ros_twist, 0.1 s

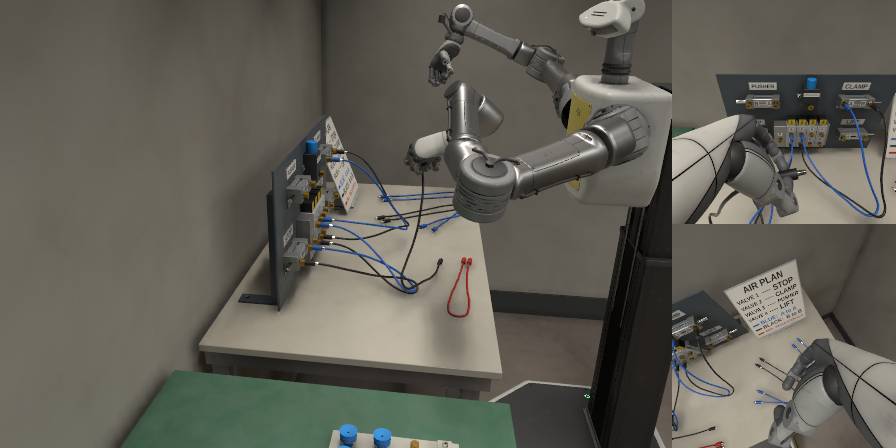R 466 -499 464, -13 74 -66, 60 -47 -64, 12, tips 16 31 122, 18 71 124, 7 47 80, -11 44 71. L 508 64 318, 15 -54 -83, -96 -28 1, 1, tips 17 -36 122, 20 -59 122, 7 -49 67, -11 -46 60. Base. Camera 471 1555 759, 16 -91 -37, -99 -17 0

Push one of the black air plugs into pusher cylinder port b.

right_twist: {linear: {x: 0.000, y: 0.000, z: 0.000}, angular: {x: 0.00, y: 0.00, z: 0.00}}
right_gripper: {position: 0.012}
right_thumb: {thumb_x: 0.000, thumb_y: 0.000, thumb_z: 0.000}
right_index: {index_x: 0.000, index_y: 0.000, index_z: 0.000}
right_middle: {middle_x: 0.000, middle_y: 0.000, middle_z: 0.000}
right_ring: {ring_x: 0.000, ring_y: 0.000, ring_z: 0.000}
left_twist: {linear: {x: 0.067, y: 0.040, z: 0.170}, angular: {x: -0.14, y: 0.34, z: 0.67}}
left_gripper: {position: 0.000}
left_thumb: {thumb_x: 0.000, thumb_y: 0.000, thumb_z: 0.000}
left_index: {index_x: 0.000, index_y: 0.000, index_z: 0.000}
left_middle: {middle_x: 0.000, middle_y: 0.000, middle_z: 0.000}
left_ring: {ring_x: 0.000, ring_y: 0.000, ring_z: 0.000}
cmd_vel: {linear: {x: 0.000, y: 0.000}, angular: {z: 0.00}}
